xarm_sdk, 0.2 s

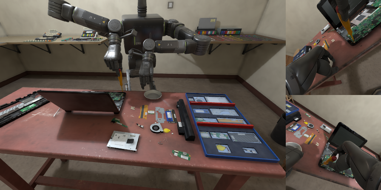R 465 -191 142, 3 10 -99, 94 -35 0, 8, tips 16 30 124, 15 60 126, 7 45 63, -10 43 56, -22 41 51. L 450 -63 43, 0 0 -100, -94 33 0, 9, tips 15 -30 125, 15 -64 126, 6 -43 75, -10 -40 66, -21 -39 60. Base. Camera 1098 -164 399, -83 12 -54, 16 99 -2
right.set_servo_cartesian([465.2, -191.4, 141.9, -179.9, -5.8, 69.6])
right.set_gripper_position(68)
right.move_thumb(15.5, 30.1, 124.2)
right.move_index(15.4, 60.5, 126.0)
right.move_middle(6.7, 45.0, 62.8)
right.move_ring(-10.0, 43.2, 55.9)
right.move_little(-22.0, 41.5, 51.3)
left.set_servo_cartesian([449.5, -63.0, 42.8, 180.0, -0.2, -109.5])
left.set_gripper_position(82)
left.move_thumb(15.3, -29.6, 124.7)
left.move_index(15.0, -64.3, 125.8)
left.move_middle(6.3, -43.4, 74.7)
left.move_ring(-9.7, -40.1, 66.4)
left.move_little(-20.8, -39.2, 59.7)
base.move(0.0, 0.0, 0.0)

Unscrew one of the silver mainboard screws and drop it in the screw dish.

right.set_servo_cartesian([465.6, -189.6, 140.7, -180.2, -6.2, 95.6])
right.set_gripper_position(0)
right.move_thumb(16.8, 40.1, 122.1)
right.move_index(16.5, 50.9, 123.1)
right.move_middle(6.6, 45.1, 63.2)
right.move_ring(-10.2, 42.5, 56.5)
right.move_little(-21.6, 41.5, 51.3)
left.set_servo_cartesian([449.6, -62.9, 42.5, 180.0, -0.1, -109.5])
left.move_thumb(15.4, -29.2, 124.3)
left.move_index(14.7, -64.2, 125.8)
left.move_middle(6.1, -43.5, 74.2)
left.move_ring(-9.8, -39.5, 65.8)
left.move_little(-21.1, -39.2, 59.0)
base.move(0.0, -0.1, 0.0)
